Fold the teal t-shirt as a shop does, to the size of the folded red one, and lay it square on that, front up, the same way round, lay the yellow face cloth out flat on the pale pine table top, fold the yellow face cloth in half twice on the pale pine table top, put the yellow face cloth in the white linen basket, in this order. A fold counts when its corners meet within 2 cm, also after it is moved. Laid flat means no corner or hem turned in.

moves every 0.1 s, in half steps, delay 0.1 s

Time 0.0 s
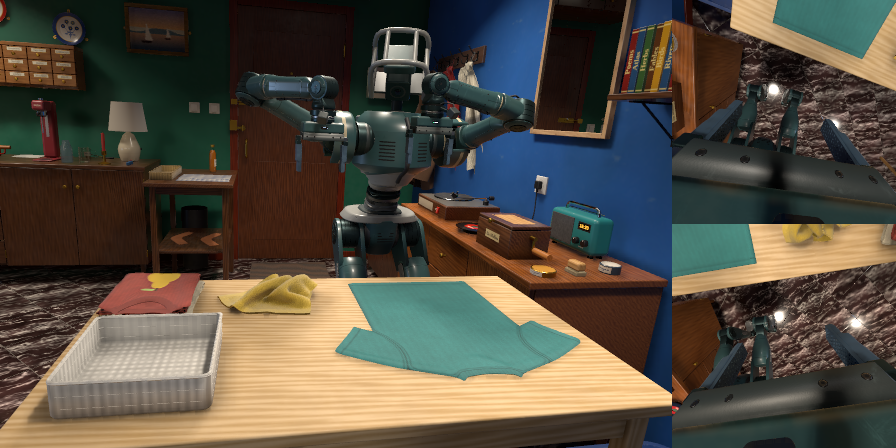C514 R491540551500600501404500474110e435485600 L568531569500600499404500473110e638494591

hold
B503499499
B512495497
B525490494
B537486492
B546482490
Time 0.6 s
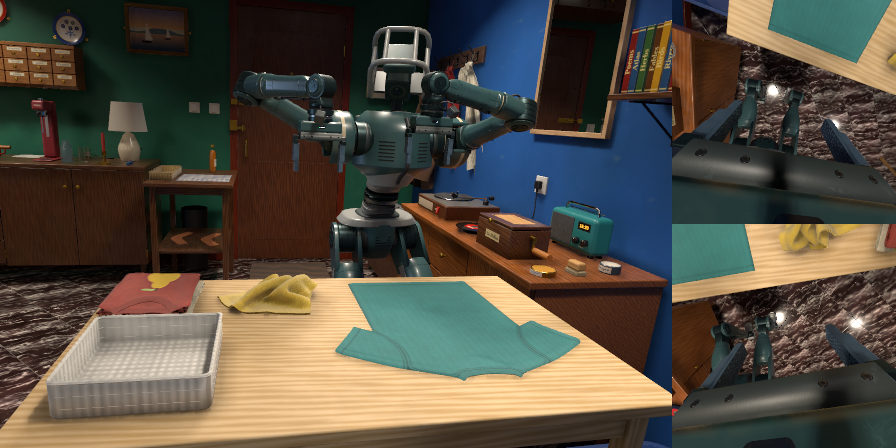C514 R489540542500600500403500475110e433485592 L565531558500600499403499474110e636494579

B552479488
B557477487
B557477486
B556478487
B552480488
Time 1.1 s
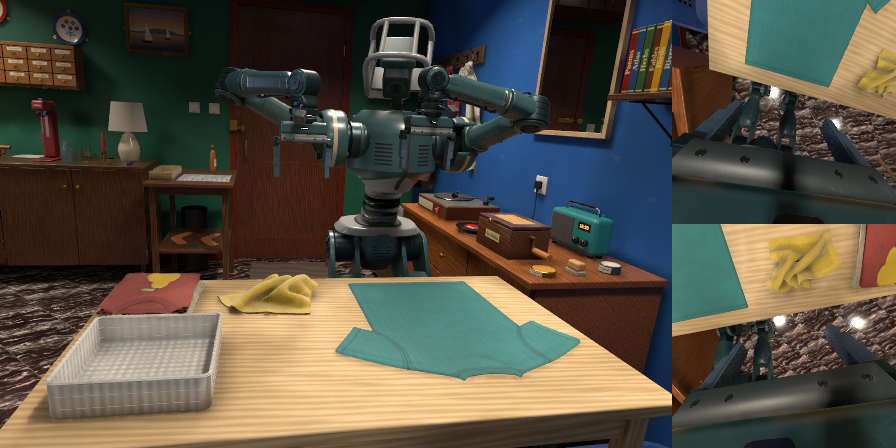C514 R479540512500600501402500480110e426485565 L557531525500600499402500479110e628494543

B545482489
B536485491
B525490494
B513495497
hold
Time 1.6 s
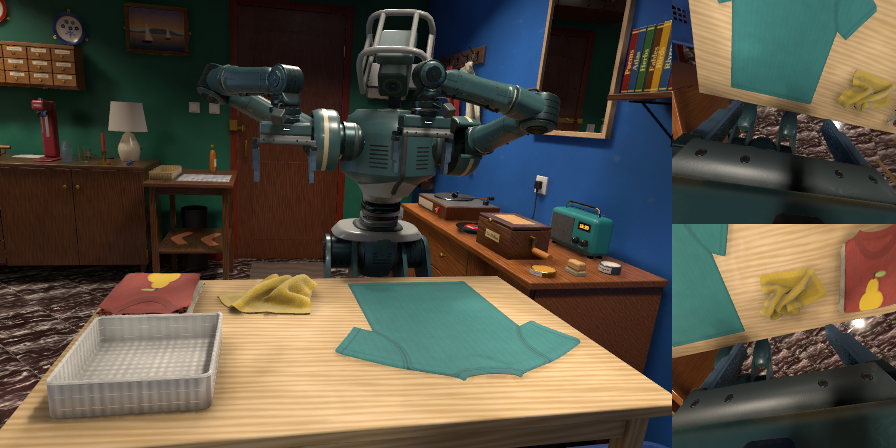C514 R473541495500600501401500483110e421485550 L551531505500600500402500482110e622494522

hold
hold
hold
hold
hold
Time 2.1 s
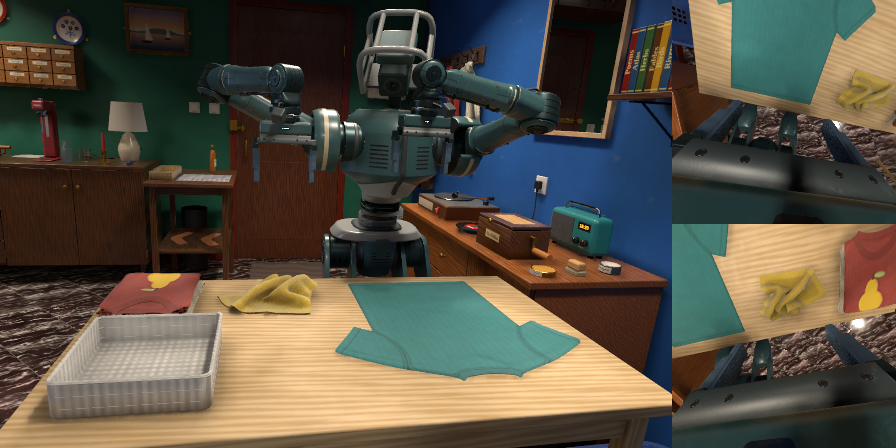C514 R473540496500600501402500483110e421485550 L551531506500600499402500482110e622494522

hold
hold
R496502497499502498500
R491504496499504498500
R486506492498508497500e493508508
R481508490497512495500e489514513
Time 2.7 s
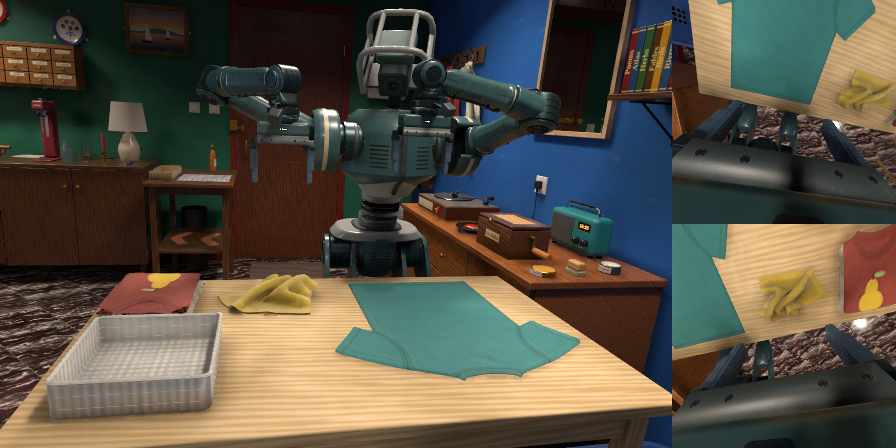C514 R472541495501600500401501485110e420486551 L551531506500600499402500482110e622494522

R477510488496514493500e484524516
R473516485495516491500e482530517
R470522483494516490500e482534517
R469526481496518489500e481542515
R470532480496520489500e482548512
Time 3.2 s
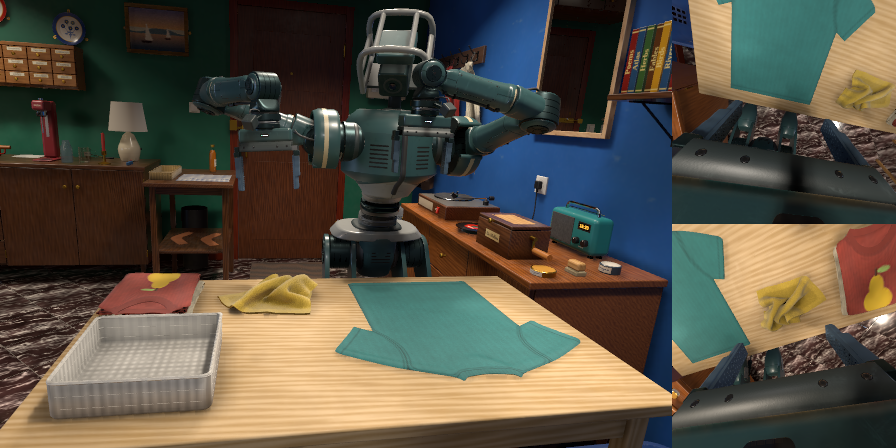C514 R464546491510599495401510501110e415496555 L551531506500600499402499482110e622494522

R474540478495520487500e484552509
R479546475497518486500e483560507
R487552473498518485500e489560497
R495556471498516485500e492566493
R508562468498512485500e496568484
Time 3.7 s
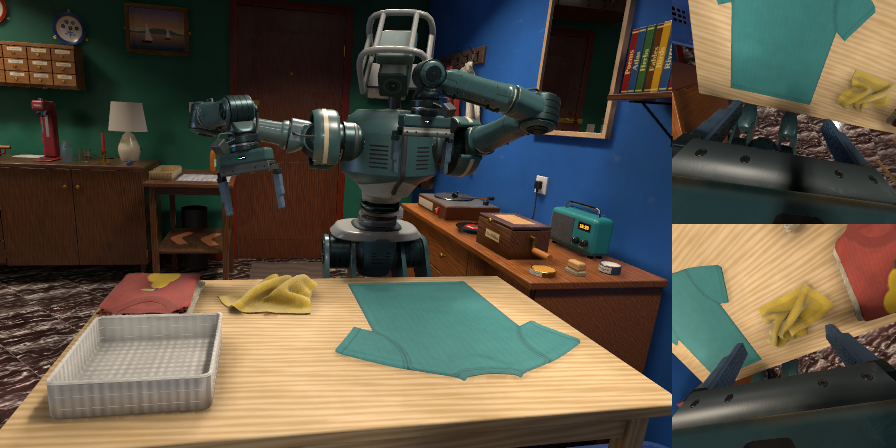C514 R459559484523597489405524518110e412512556 L551531506500600499402499482110e622494522

R520564466499510487500e501566477
R533566465500506488500e507564467
R546564463500502491500e513556461
R557560459497500495500e519550453
R565558461498496497500e525546447
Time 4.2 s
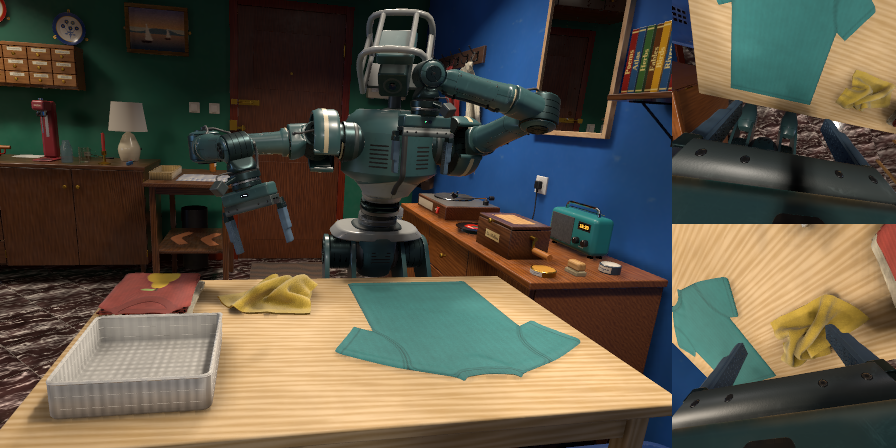C514 R469577474532594488408534522110e415529546 L551531506500600499402500482110e622494522

R573552462497492499500e531540441
R576544464497490502500e536526437
R578536463494488506500e539516435
R575530465491486509500e542506435
R571524467491486512500e542498440
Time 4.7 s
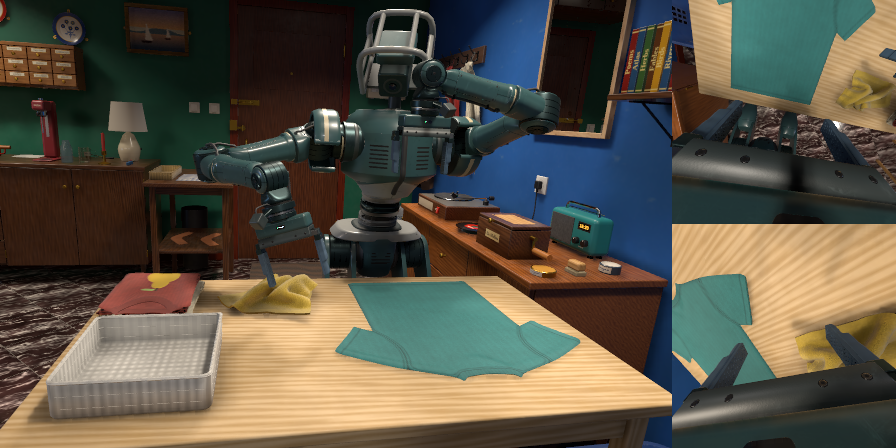C514 R488588464531594487406532512110e423536532 L551531506500600499402500482110e622494522

R567518467489486513500e545490441
R560512469487486514500e543484446
R552508471485486515500e542478452
R545504470486486517500e540474457
R535500472486488517500e541468459
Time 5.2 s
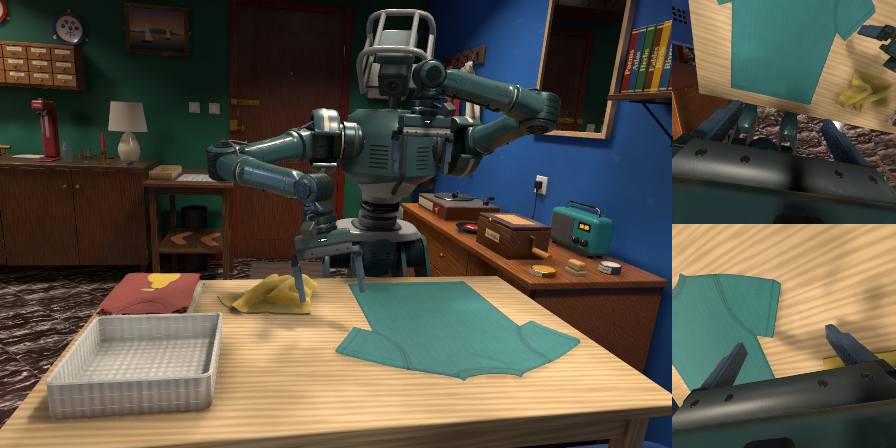C514 R506592455519596479402518494110e437531514 L551531506500600499402500482110e622494522

R528496473485488515500e536468466
R523494476487490514500e531474474
R518494479489492513500e529474477
R513494482490494510500e523476483
R507492484491494509500e518484488
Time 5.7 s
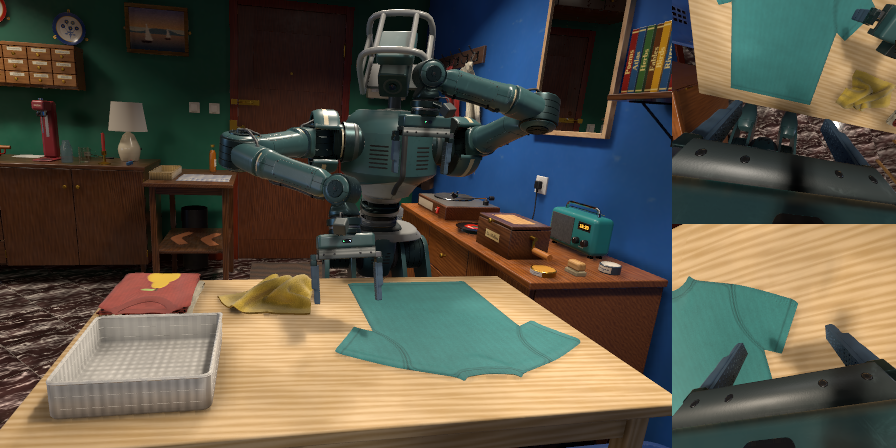C514 R512591449509595469401504484110e446523506 L551531506500600499402499482110e622494522

R505494488494496506500e511486491
R503498494497498504500e507492496
hold
hold
hold
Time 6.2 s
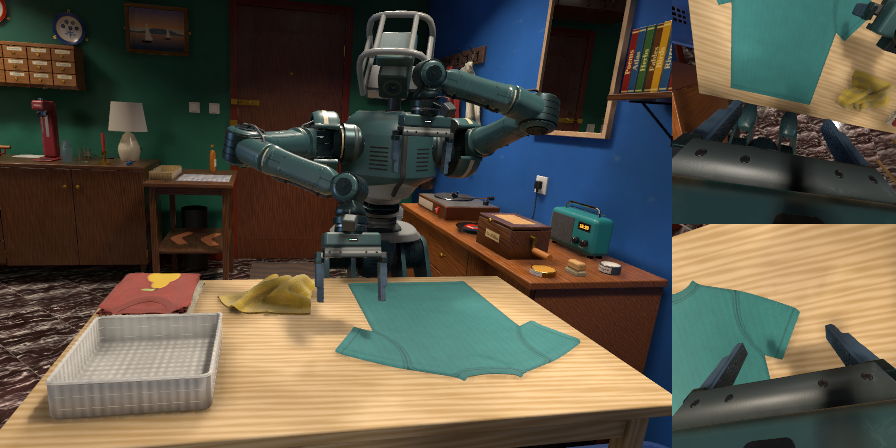C514 R513590447506594467402500482110e448521505 L551531506500600499402499482110e622495522

hold
R500502500500500500460 L497506502
R500502500500500500460 L491512505500500500493e497492502
R499504498500500500460 L483520507e491492500
R501508497500500500460 L476528511500500500489
R501510497500500500460 L468544513
